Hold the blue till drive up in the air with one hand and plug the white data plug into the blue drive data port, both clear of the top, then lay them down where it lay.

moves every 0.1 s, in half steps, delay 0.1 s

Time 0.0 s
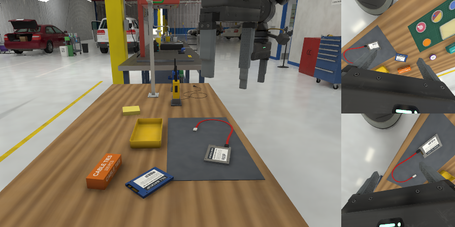C520 R564541433500600500430500429110e621444448 L524516355500600500430500429110e542425299

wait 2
L499498496
L496498491502500500500
L490498486502498501500
L489498480504496501500e508504475
L486496475506496501500e511506469
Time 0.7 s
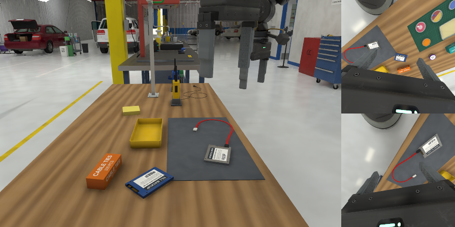C520 R563541433500600500430500429110e621444448 L523516353500600501430501428110e543426295

L484496469506498501500e513510460
L483500465506498501500e512516456
L482502461508496500500e513520452
L482504459510496500500e515524445
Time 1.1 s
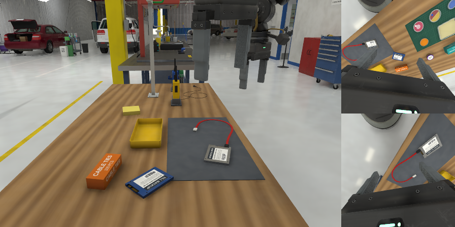C520 R563541433500600500430500429110e621444448 L520515347500600506431504427110e545429286

L483510457512498499500e515530443
L485516456512500499500e515538443
L488520458514500497500e515544443
L493526463514502497500
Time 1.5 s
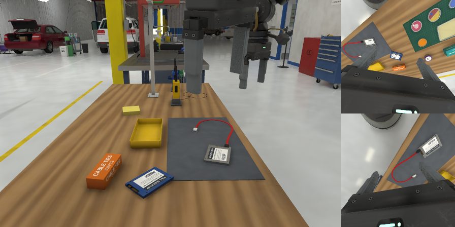C520 R563541433500600500430500429110e621444448 L516518338500599515433511427110e548436274

L494534468516504496500
L498540474517508496500
L500546482517510494500
L504552493517512494500e498574466
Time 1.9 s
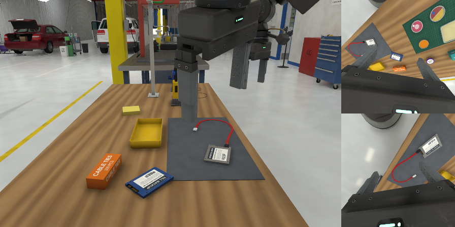C520 R563541433500600500430500429110e621444448 L515524332504597525431521431110e550446266

L508556506517516496500e491582473
L511558520519520495500e486588483
L511558530519524495500e480584495
L514556542520528497500e475584508
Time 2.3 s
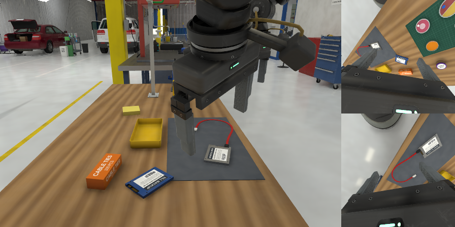C520 R563541433500600500430500429110e621444448 L517536333513591538424534445110e547466260

L515552552518530500500e471576517
L517548562516534500500e462570530
L518544568515536503500
L517536572514538505500
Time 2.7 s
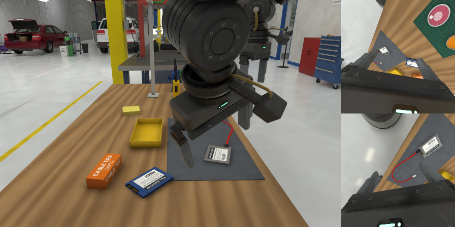C520 R563541433500600500430500429110e621444448 L520547344523586546414540468110e541481265

Re500500498 L517530572512540507500e456542556
L515524572511542510500e453528561
L512516575509546512500e451514571
L511510571507546513500e452506575
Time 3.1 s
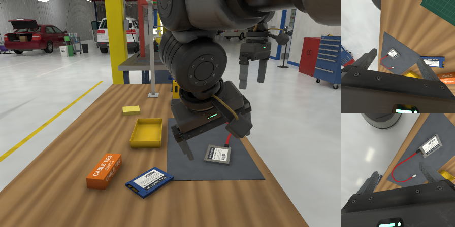C520 R563541433500600500430500429110e621444448 L523553357531584545408538493110e534487274

L505506563504542516500e458492572
L501506553500542518500e460482573
L494508543493540522500e463470577
L485512532488538526500e467464578
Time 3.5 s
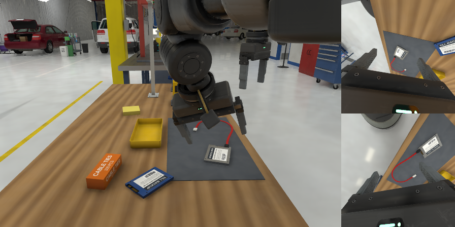C520 R563541433500600500430500429110e621444448 L524555371535587536408526528110e524485293

L476514520482536529500e474456578
L467512508476532530500e478452577
L459504500475530531500e484450578
L451496493475528531500e490446568
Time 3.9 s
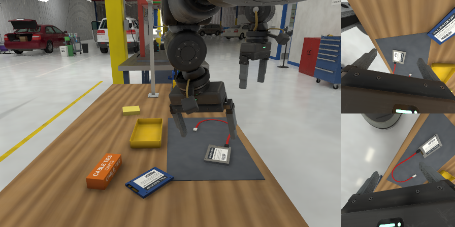C520 R563541433500600500430500429110e621444448 L518557375523596516413513547110e519475309

L448486488476524530500e497444563
L447478486476522528500e500444551
L447474484478518528500e503448549
L449470484479516526500e506450542
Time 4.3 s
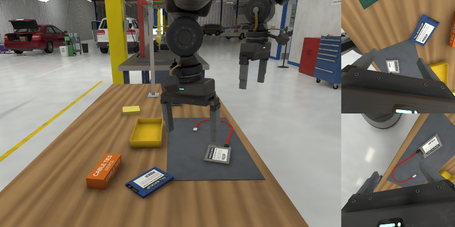C520 R563541433500600500430500429110e621444448 L507554372504600497421505561110e519464320

L453468483483514523500e508454533
L459468485484512520500e509460527
L466472486485508516500e508470523
L472476488489506513500e507476519
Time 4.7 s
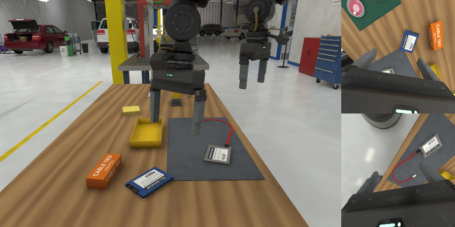C520 R563541433500600500430500429110e621444448 L498548369488598486426501568110e520456326

L480482493492504510500e505482513
L489488497e504488507
hold
hold
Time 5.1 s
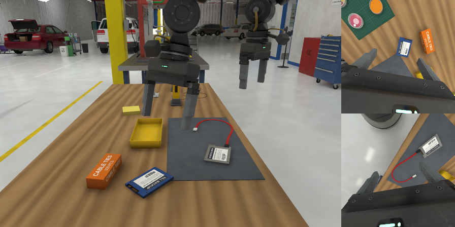C520 R563541433500600500430500429110e621444448 L494545368482597482428500569110e521454328

hold
L489532505
L476566510
L466592512
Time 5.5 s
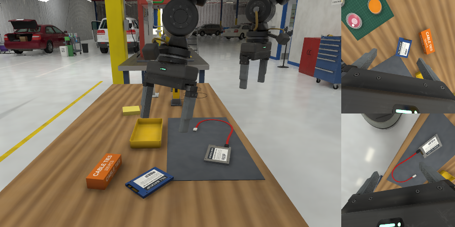C520 R564541433500600500430500429110e621444448 L492551369482597482428500569110e520457330

L460600514500502500500
L460602514e488576536
L466596512e491576533
L480560509500500502500
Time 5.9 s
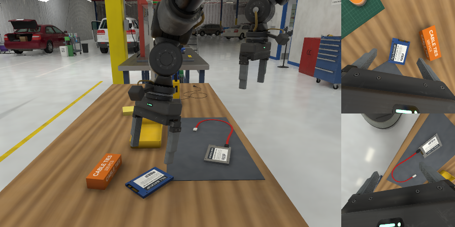C520 R563541433500600500430500429110e621444448 L484571371483597481428501570110e518472338

L490522502
hold
L502498500
hold
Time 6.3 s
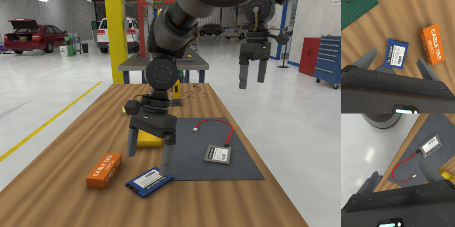C520 R564541433500600500430500429110e621444448 L483574372482597481428500570110e518474339

hold
R504500499487510499460 L502524500500500498476e498528500
R508500498473518498460 L506546499e496544499
R508502500467524500460 L505552497500498498500
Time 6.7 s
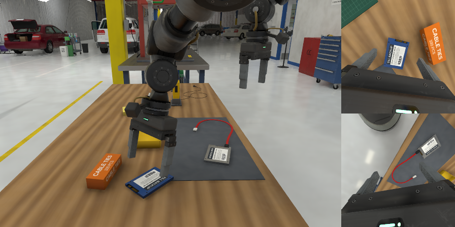C520 R564541433500600492425495434099e622445453 L484579371483597481428501570106e518479339

R507502502467524498460 L502540501
R508502498467524498460 L502532500e499532502
R508498498467526498460 L502526500e500530498
R507498496468526495470 L501516498
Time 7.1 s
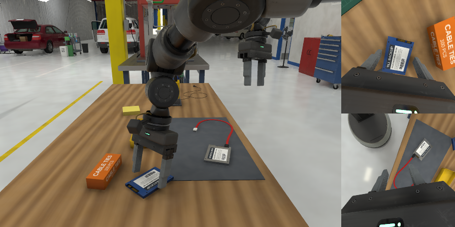C520 R566541433498595469415482451041e627452468 L484586371483597481428501569086e518485339

R506498499468526493500 L500504500500500500460
R506498499468526493500 L500498500500500498460
R508500500468526493500 L502500500500500498460
R506500501469526493500 L502500500500500500460
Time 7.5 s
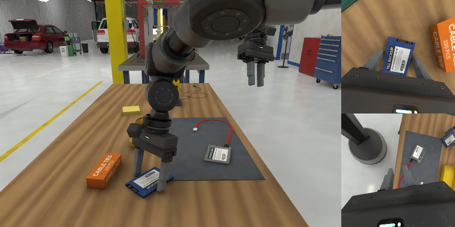C520 R567541432494586449407477472026e633460480 L484587371484597481428502569070e518486339

R506500501469526493500 L500500500500500500460
R504500499471526491500 L500500500500500500490
R504502501473524490500 L500500500500500500490
R502500501482516494500 L502500500500500500490
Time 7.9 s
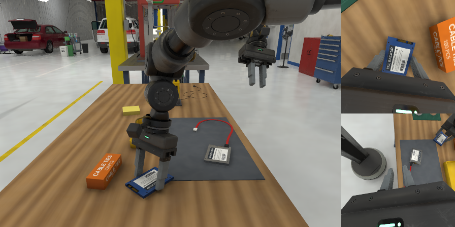C520 R568541433489575435402480494026e639471489 L484587371484597481428502569069e518486339

R502500500
hold
L500500500
hold
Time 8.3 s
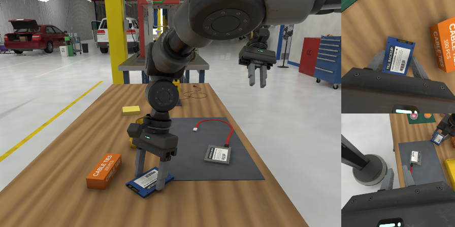C520 R568541433487573432402480497026e640472490 L484587371484597481428502569069e518486339

hold
hold
R502500500488510495500 L500472500
R504500501477520489500 L503444503500504500500
R507502502470526487500 L512436518500514502500
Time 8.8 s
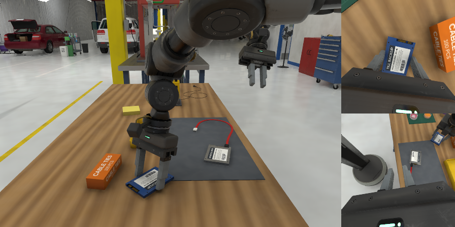C520 R568541432486570430401483503026e642476492 L484583371484597481428502569069e517482338

R507500504471526489500 L524452529500524500500
R505502503470526487500 L530468538500530500500
R503504503472526486500 L530480540500532500500
R502504501472526484500 L533484543500534500500
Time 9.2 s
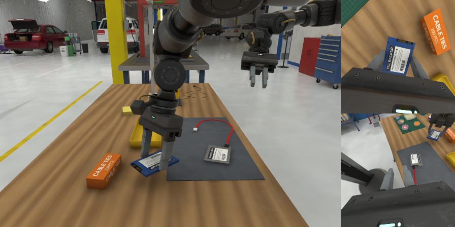C520 R569541433478555420403495523026e650488498 L489574377480597484441501581069e518477338

R503502503472526486500 L533484541500534500500
R505504503470524487500 L533484543500534500500
R505506505472524484500 L533486543502534500500
R503506503472524484500 L533484543502534500500e504480516
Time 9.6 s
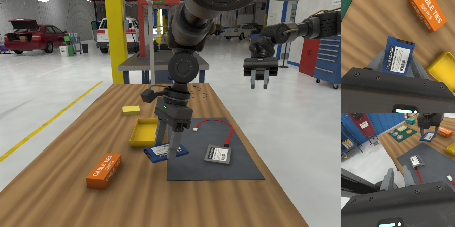C520 R569542434468541415409511539026e657500501 L495571386477597489461501592069e518475341

R501506504471526482500 L533484541500534500500
R503506503472524484500 L533484541500534500500
R504508507472524484500 L535486543500534502500
R504508507472524484500 L535484543502534501500
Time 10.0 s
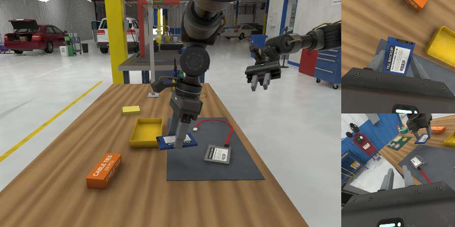C520 R570544435458529414419530550026e665512502 L502568394475597496485501599069e519472345

R501510506471524482500 L535484543500534500500
R501508506471524482500 L533484541500532500500
R503510505471524482500 L533486541500534500500
R504512507471522482500 L533488541500534500500
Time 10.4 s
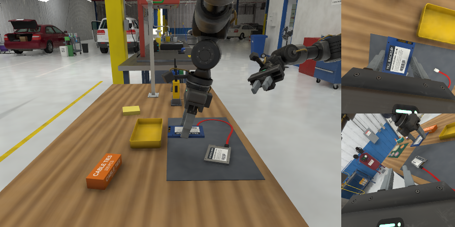C520 R570545436446518418433551555026e673523500 L509565403474597502509500600069e520470350

R502512508472522484500 L535488541500534500500
R501512506471522482500 L535492543502534500500
R502512508471524482500 L533494543502534500500e508490523
R502514510471524482500 L533494541500534500500e511486528
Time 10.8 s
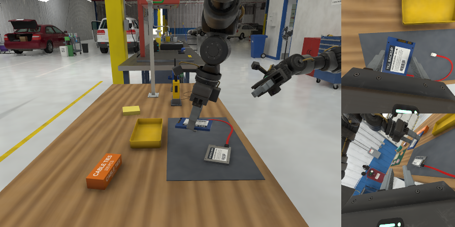C520 R571548438435509424449569552026e681533497 L516564412476597509533500594069e522468354

R504514507471522482500 L535494543500534500500e511488530
R504514507469522483500 L535494543500534500500e508500525
R502514510470522485500 L535496543500534500500e508500525
R502518510472522484500 L532496540500532500500e510496526
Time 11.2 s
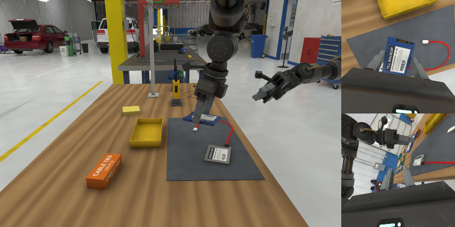C520 R571550439426503433464583544026e686539494 L522562420478597513552500585069e523467359

R502518510472522484500 L533494541502534500500
R504518509469524483500 L535494543502534500500
R504518509469524483500 L537496543500534500500
R504518509470524485500 L535496541500534500500
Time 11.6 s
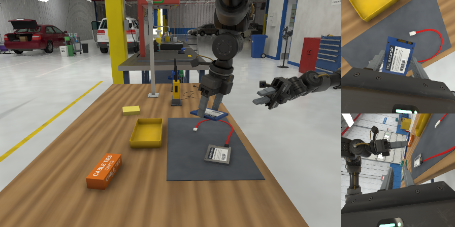C520 R572554441415500447483595527026e694549487 L530562429482597519573500568069e526466365

R505520511470522487500 L535494541500534500500
R504520509470522487500 L535494541500534500500
R496518507472522484500 L535494541500534500500
R466512494479516489500 L532496540502532500500
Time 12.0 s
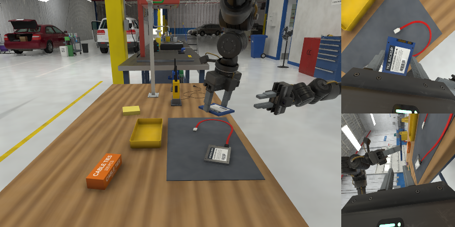C520 R572558443409499459494599510026e699554482 L536561437487597522586500551069e528466370

R438508480488510495500 L532496538502530500500
R446504482495504497500 L520498524500520500500
hold
hold
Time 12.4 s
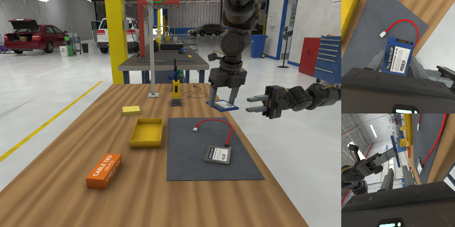C520 R564560441406500467500600500026e692558476 L542560444491597525594500533069e531466375

R504498499
hold
hold
hold
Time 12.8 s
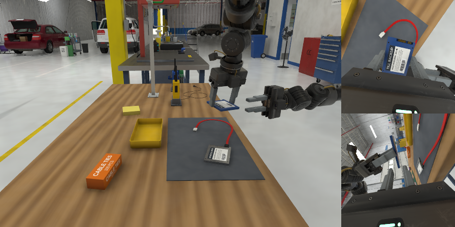C520 R564560441406500467500600500026e691558476 L542560444491597525594500533069e531466375

L498500499
hold
R500500500
hold
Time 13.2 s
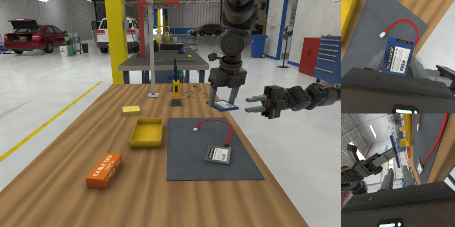C520 R563560441406500467500600500026e691558476 L542560444491597525594500533069e531466374

hold
hold
R482498494 L515498504
R466498488 L529498511
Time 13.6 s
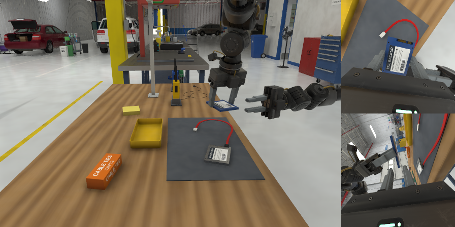C520 R562560441406500467500600500026e690558475 L543560444491597525594500533069e531466375

R459498483 L536500514
R464500486 L532502513e513496520
R478500493 L518500506e509492512
L507498502
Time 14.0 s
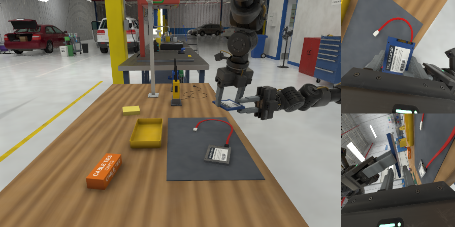C520 R555560438406500467500600500026e683558473 L549560446491597525594500533069e534465379

hold
hold
R500500500500500500475 L500500500502500500500
hold
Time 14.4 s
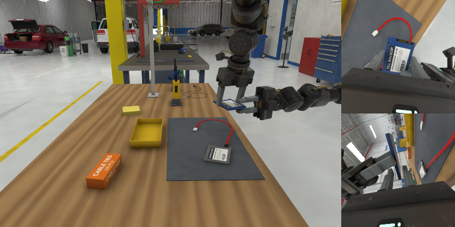C520 R555560438406500467500600500026e683558473 L549560446491597525594500533069e534465379

hold
hold
hold
hold
hold
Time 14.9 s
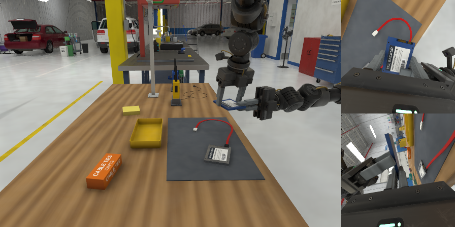C520 R555560438406501467501600500006e683558473 L549560446492596525594499533069e533465379

hold
hold
hold
R502498500
hold
hold
hold
L500500500500500500517
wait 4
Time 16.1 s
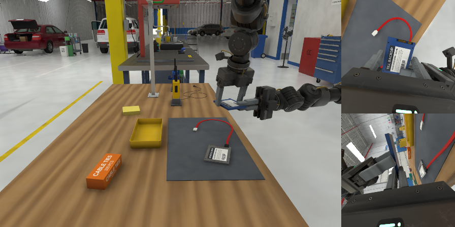C520 R555560438406500467500600500006e683558473 L549560446492597525594499533086e533465379

L500500500
L498482500
L494452499502504500500
L479444499506512501460
L458470498511524502460
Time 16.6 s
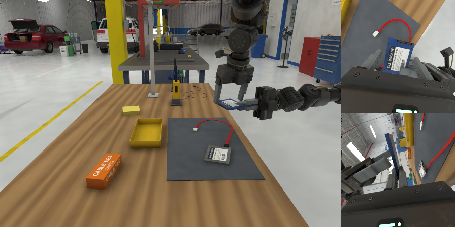C520 R555560438406500467500600500006e683558473 L548554447492596526595499531086e532461375

R500498498 L442496498515532501460
L436508497516536500460
L437508497518536500470
L439508496518536500500
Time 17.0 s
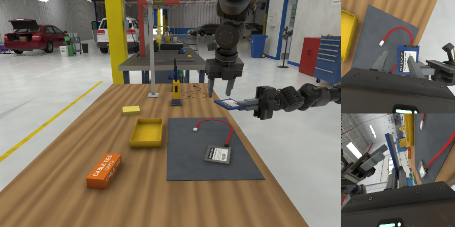C520 R555560438406500467501600500006e683558473 L536553446499593537600498509040e526464363

L442510498519536502500
L442518500517536502500
L453542503515532501500
L470574511512524499500
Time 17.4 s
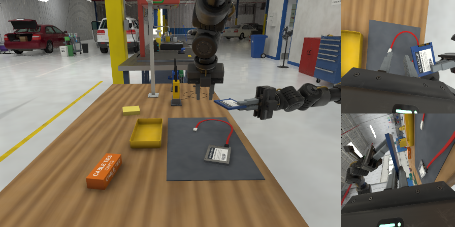C520 R555560438406500467500600500006e683558473 L524556446509588547599499483032e522471356

L483600516508516500500
L490604519506512501500
L495578514504508501500
L498540507
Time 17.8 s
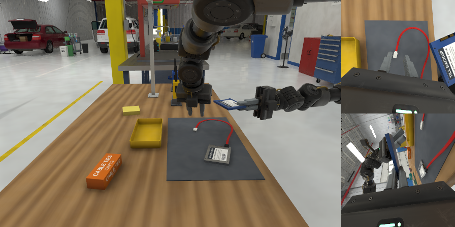C520 R555560438406500467501600500006e683558473 L521573449515585550596499472032e522483360

hold
hold
L502498500
hold
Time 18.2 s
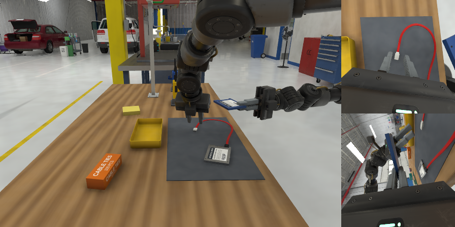C520 R555560438406500467500600500006e683558473 L521578449515585550596500471032e523486361

hold
L502498500
hold
L502498501
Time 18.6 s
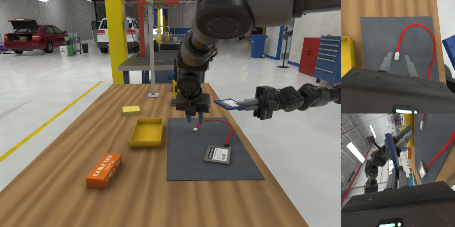C520 R555560438406500467500600500006e683558473 L521578449515585550596500471032e523486361

hold
hold
hold
L501516506
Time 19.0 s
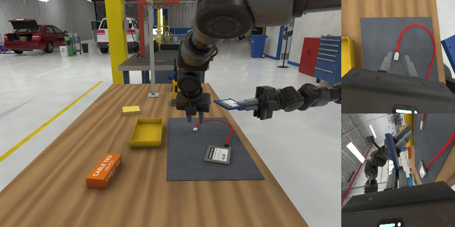C520 R555560438406500467500600500006e683558473 L521578450515585550596500471032e523486361

L503530514
L504534516
L503528514
L502522508
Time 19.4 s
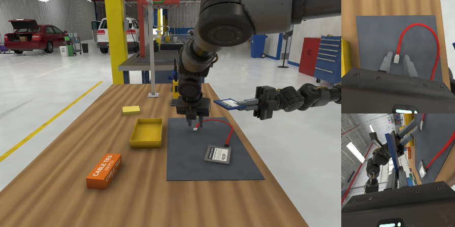C520 R555560438406500467501600500006e683558473 L521584452515585550596500471032e525491365

L501520504
hold
L500504500
hold
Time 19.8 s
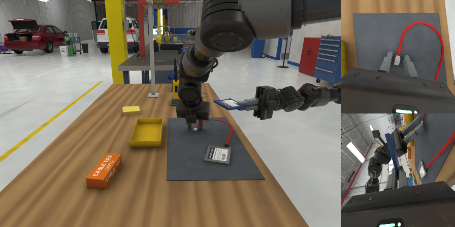C520 R555560438406500467500600500006e683558473 L521586453515585550596500471032e525493366

hold
L502502500500500500468
hold
hold
hold
